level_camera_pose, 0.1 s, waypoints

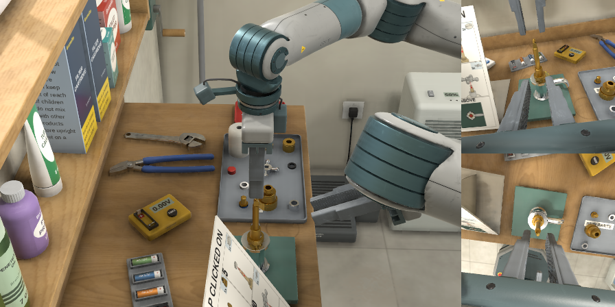R 37 709 800, 0 100 0, 5 0 100, 26. L 149 765 794, -91 42 4, 4 0 100, 26. Base. Camera 1775, -1 62 78, 100 1 0
R509677450500600500505500600026 L537691449409542504504500600026 B500500500

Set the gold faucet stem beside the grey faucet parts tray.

R509687450500600500505500600026 B500501500
